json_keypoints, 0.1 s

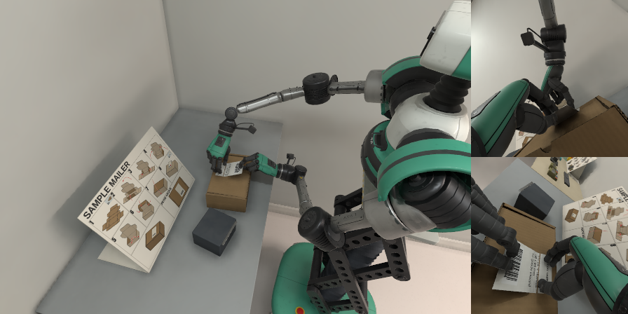R 566 -41 99, 1 1 -100, 14 99 1, 32, tips 16 22 124, 24 70 125, 6 68 124, -10 40 65, -21 39 58. L 481 -60 119, 86 19 -47, -46 -9 -88, 0, tips 15 -39 124, 24 -52 126, 6 -52 125, -10 -43 56, -22 -42 51. Base. Camera 263 648 878, 24 -68 -69, -94 -35 2
{"right": {"points": [565.4, -42.1, 219.4, 562.7, -66.9, 99.2, 570.0, -15.9, 99.6], "thumb": [15.7, 22.5, 124.0], "index": [23.7, 70.2, 125.0], "middle": [6.4, 67.9, 124.4], "ring": [-9.7, 40.4, 65.1], "little": [-21.0, 39.5, 58.3]}, "left": {"points": [377.5, -82.3, 175.4, 476.2, -60.8, 110.0, 485.5, -59.0, 127.6], "thumb": [14.9, -38.9, 124.2], "index": [23.8, -51.9, 125.9], "middle": [5.8, -52.1, 124.9], "ring": [-9.9, -42.8, 56.1], "little": [-21.9, -42.0, 50.6]}, "base": [0.0, 0.0, 0.000]}

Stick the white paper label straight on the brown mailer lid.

{"right": {"points": [565.6, -43.1, 205.2, 564.1, -55.4, 85.1, 567.6, -30.0, 85.2], "thumb": [16.6, 41.2, 120.0], "index": [22.5, 62.1, 124.0], "middle": [5.5, 61.1, 122.6], "ring": [-9.7, 40.4, 62.1], "little": [-20.8, 39.4, 56.4]}, "left": {"points": [379.2, -82.7, 174.8, 477.5, -61.4, 108.5, 487.4, -59.5, 127.2], "thumb": [14.9, -37.9, 124.2], "index": [23.8, -54.9, 125.9], "middle": [5.8, -55.1, 124.9], "ring": [-10.1, -42.6, 56.0], "little": [-21.6, -42.0, 50.5]}, "base": [-0.1, 0.0, 0.000]}
